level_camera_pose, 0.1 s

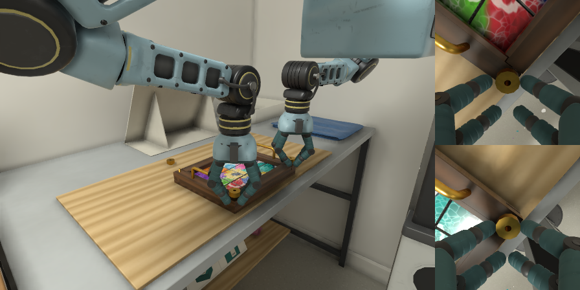R 196 274 634, 0 100 0, 100 0 -10, 24, tips 18 -19 130, 19 20 131, -19 8 127, -19 -10 127. L 31 274 460, 0 100 -1, 100 0 -9, 28, tips 18 21 131, 19 -23 131, -19 -14 129, -19 14 129. Base. Camera 332, 0 34 94, 100 1 0
R549569408500600500600500490024t500500500i500500500m500500500r500500500 L508568365500600499600500491028t500500500i500500500m500500500r500500500 B500500500

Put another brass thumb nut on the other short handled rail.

R552569409500600500585499552023t500499500m500509502r500492502 L511569366500600500585499553025i500503500m500495502r500505502
